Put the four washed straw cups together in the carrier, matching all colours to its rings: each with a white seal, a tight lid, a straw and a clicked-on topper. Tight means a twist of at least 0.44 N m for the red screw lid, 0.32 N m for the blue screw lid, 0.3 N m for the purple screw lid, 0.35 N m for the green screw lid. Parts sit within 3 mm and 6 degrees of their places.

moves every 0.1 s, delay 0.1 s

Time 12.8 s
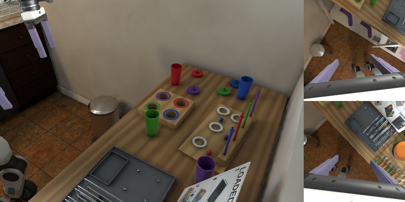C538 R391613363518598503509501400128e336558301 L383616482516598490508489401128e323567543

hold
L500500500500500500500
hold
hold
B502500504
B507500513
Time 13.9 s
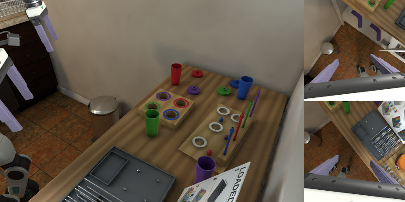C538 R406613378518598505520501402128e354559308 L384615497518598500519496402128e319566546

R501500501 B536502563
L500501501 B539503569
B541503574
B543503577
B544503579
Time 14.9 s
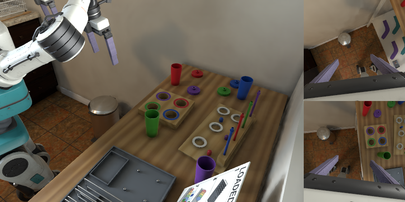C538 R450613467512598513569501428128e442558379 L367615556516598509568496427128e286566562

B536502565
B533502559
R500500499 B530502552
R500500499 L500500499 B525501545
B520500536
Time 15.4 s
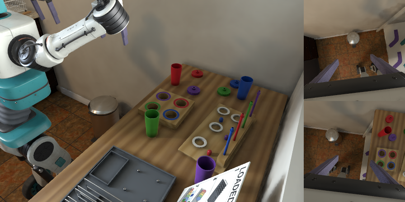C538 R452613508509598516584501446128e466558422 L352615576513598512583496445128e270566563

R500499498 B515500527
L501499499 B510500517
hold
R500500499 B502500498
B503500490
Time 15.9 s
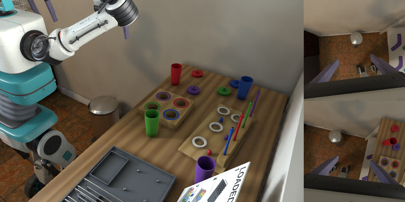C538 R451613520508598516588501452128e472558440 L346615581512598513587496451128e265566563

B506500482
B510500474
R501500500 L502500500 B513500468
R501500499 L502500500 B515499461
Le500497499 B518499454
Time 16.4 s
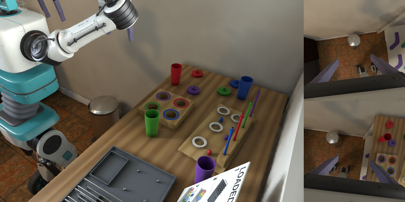C538 R459613514510598516583501444128e472559433 L360615584514598512582496443128e276566572

B520499448
B522499442
B524499437
R501500499 L501500500 B526499432
B527498428
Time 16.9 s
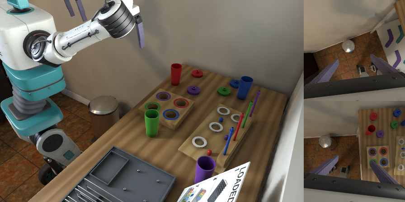C538 R475613497513598513569501427128e471559416 L394615588516598509568496427128e307565593

B529498424
B530498421
B530497419
B531497418
B531498417
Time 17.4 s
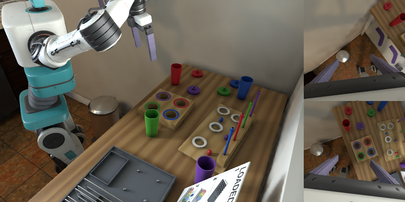C538 R491613470516598509544501410128e463559394 L440615580518598504543496410128e357565610

B531498417
L500500500 B531498418
B531498420
B530498421
B529497424
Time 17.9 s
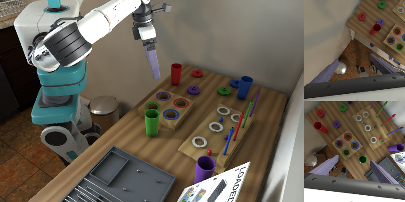C538 R498613437518598504515501401128e448559374 L484615558518598498513496401128e414565612

B527498428
B526498432
B524499436
B522499441
B520499447
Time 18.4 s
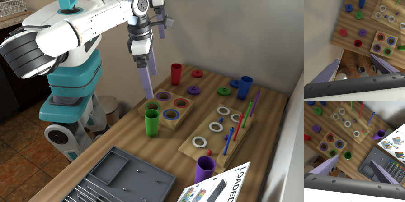C538 R496613409518598499488501401128e430559361 L513615530517598494487496401128e462565599

B518499454
R500500501 L499500501 B515499460
B512500467
B509500474
B507500482
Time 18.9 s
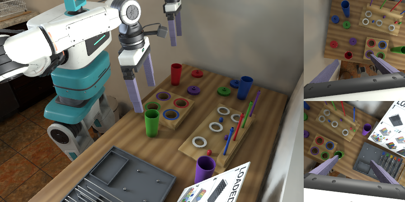C538 R491613393518598496473501404128e418559355 L527615510516598491472496404128e489565585

B504500489
R501500501 L500500501
hold
hold
R500500499
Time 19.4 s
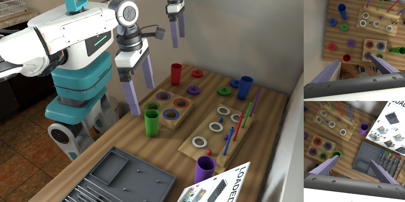C538 R490613391518598495470501405128e415558355 L529615506516598491469496405128e495565582

hold
hold
hold
L508503498500500499460
L519507496500500498460
L533513493499499497460
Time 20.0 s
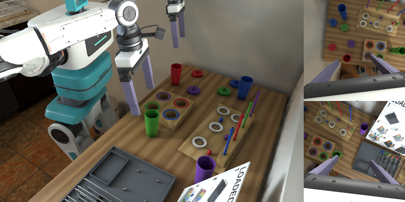C538 R490613391518598495470501405128e415558355 L530616506516598491469496405128e495565582

L544517491499499495460
L550520490499499494500
L552521490499499493500e513505483
L553520490499499493500
L554520490499499493500
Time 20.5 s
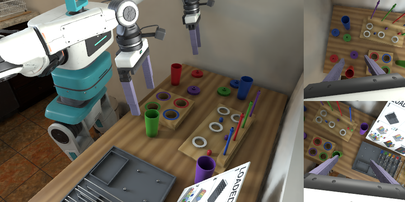C538 R490613391518598495470501405128e415559355 L553625501524596490470497405080e502568574

L554520489498499493500
L553520489498499493500
L553520490499499492500
L553520490499498492500
L553520489499498493500
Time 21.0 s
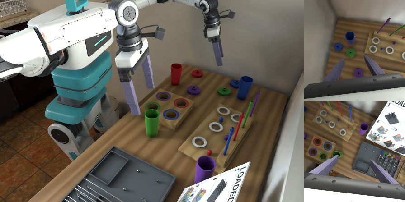C538 R490613391518598495470501405128e415559355 L582636496535593488472499404080e510575561

L553519489499499493500
L552518489499499493500
L548517490498499493500
L536513493499499494500
L524508495
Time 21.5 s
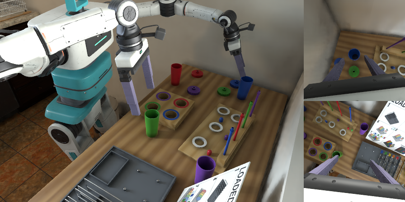C538 R490613391518598495470501405128e415558355 L609647490544589487474499403080e516586539

L514503497500500497500
L507502498
hold
hold
hold
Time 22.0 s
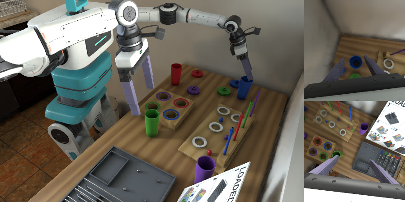C538 R490613391518598495470501405128e415559355 L616649488548587487474500403080e516590529

hold
hold
L500508499
L500517498499500499500
L499525498
L500526500
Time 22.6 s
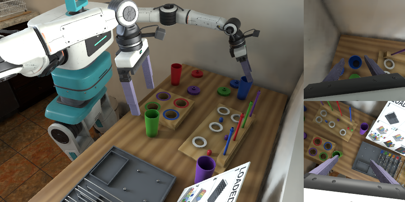C538 R490613391518598496470501405128e415559355 L616653488548587487474500403080e516592530

L500520500
L500511500
L500505500
hold
hold
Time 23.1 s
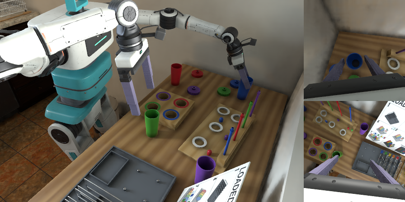C538 R490613391518598495470501405128e415559355 L616662488549586487474500403080e516596530

L500499500500500500460
L500499500500500500460
L500500500500500500460
hold
L500500500500500500460
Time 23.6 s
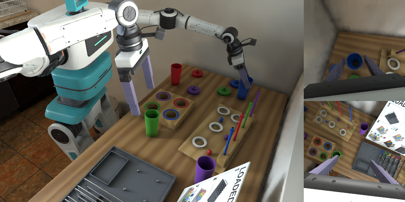C538 R490613391518598495470501405128e415559355 L616662488549586487474500403065e516596530

L500500500500500500460
L500499500500500500490
L500494500500500500490
L500488500500500500490
L500481500
L500477500
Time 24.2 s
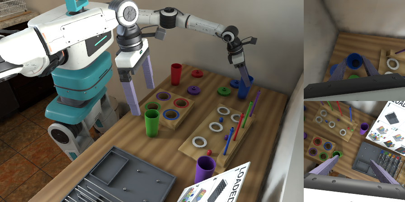C538 R490613391518598495470501405128e415559355 L616659488549586487474500403059e516595530

L500481500
L500490500
L500496500
hold
hold
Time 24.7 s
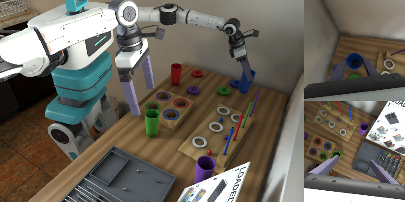C538 R490613391518598495470501405128e415559355 L616652488549586487474500403059e516591531

hold
L493498496500502500500
L483496492500505500500
L470492485500510500500e499482532
L458490480500515501500e496481536
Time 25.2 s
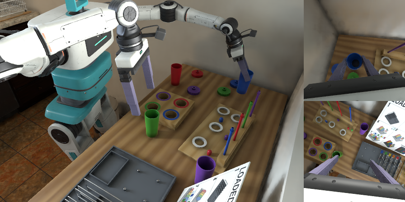C538 R490613391518598496470501405128e415559355 L611650485548586485469500405059e516589536

L451490477500517501500
L449490475500517501500
L449491475500517501500
L449492475500517501500
L448494475500518501500
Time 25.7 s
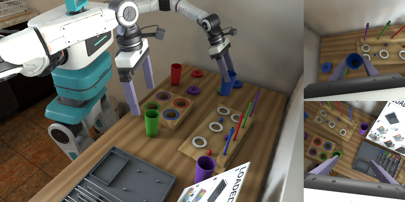C538 R490613391518598496470501405128e415558355 L585645473542586471442501419059e514581553

L448497475500518501500
L448499475500517501500
L448501475500517501500e499496501
L448503475500517501500
L448505475500518501500
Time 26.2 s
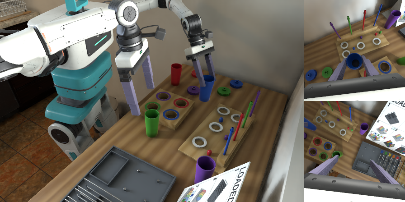C538 R490613391518598496470501405128e415558355 L556644459530586459419500441059e512579558

L449507476500518500500
L449508476500517500500
L450508477500516501500
L453508479500515501500e503500487
L464506484500512501500
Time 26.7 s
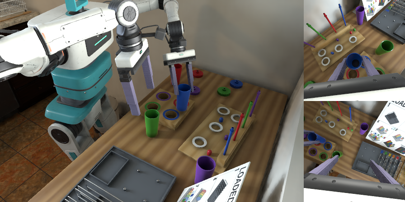C538 R490613391518598495470501405128e415558355 L529648447515587452405500469059e513580554

L477504490500508500500
L487502495499505500500
L493501497
L497500499500501501500
hold
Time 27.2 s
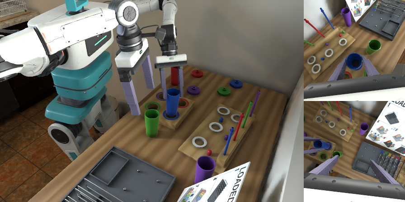C538 R490613391518598495470501405128e415558355 L519650442510586450402500480059e514580550

L500500500500500500500
hold
hold
hold
L501503501
L501506501
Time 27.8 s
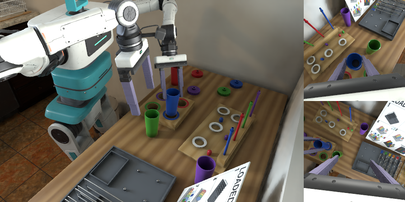C538 R490613391518598495470501405128e415558355 L519650442510586451402500481059e514580550

L500507501
L500506500
L500506500
L500508500
L500512500
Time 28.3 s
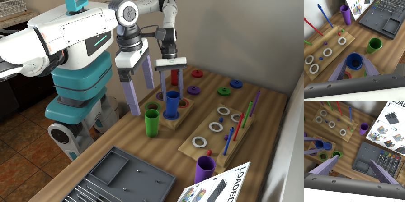C538 R490613391518598495470501405128e415558355 L519654443510586451402500481059e514582550

L500515500
L500512500
L500507500
L500503500
hold
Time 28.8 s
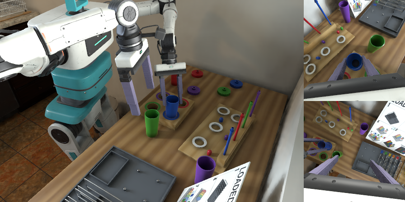C538 R490613391518598495470501405128e415558355 L519659443510586450402500481059e515585550

hold
L500501500500500500521
hold
hold
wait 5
L500494500
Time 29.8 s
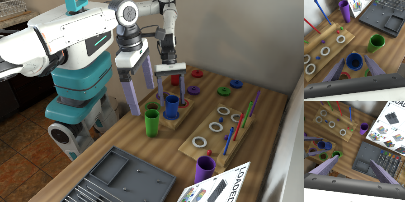C538 R490613391518598495470501405128e415558355 L519660443510586450402500481080e515585550

L500486500
L500476500
L500470500e496481501
L500473500e497485501
L500482500e498491500
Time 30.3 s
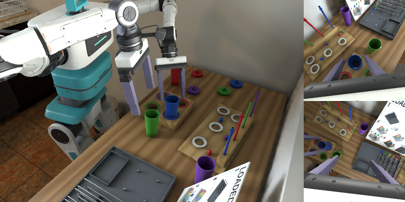C538 R490613391518598495470501405128e415559355 L519650443510586450402500481080e514580550

L501492501e499496500
L500498500
hold
hold
B500500504
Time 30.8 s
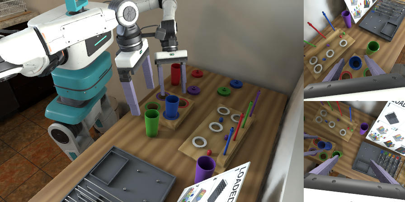C538 R490613391518598495470501405128e415558355 L519645443510586450402500481080e514578551

B500500514
B500500529
R501500501 L501500501 B500500544
L501500502 B500500556
R501500501 B500500564
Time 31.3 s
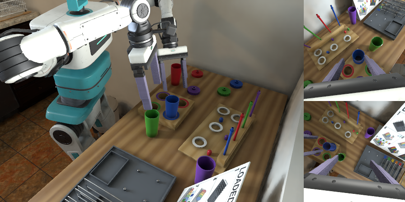C538 R499613400518598497480501402128e426558356 L523646454515586452404500471080e508578559

B500500569
R500500501 B500500571
B500500569
B500500562
B500500553
